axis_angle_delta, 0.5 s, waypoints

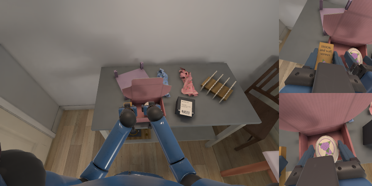R 549 -12 121, 63 11 -77, 17 -98 0, 80. L 502 120 161, 65 15 -74, 22 -97 0, 51. Base. Camera 104 7 891, 58 6 -81, 11 -99 0

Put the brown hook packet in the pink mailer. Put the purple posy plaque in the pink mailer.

right position: 3.8 -2.2 -2.3; rotation: -0.19 -0.19 0.96 0.5; gripper: 7.9
left position: 1.6 0.3 -1.2; rotation: -0.63 -0.78 -0.02 0.1; gripper: 4.9
base: 0.0 0.0 0.0
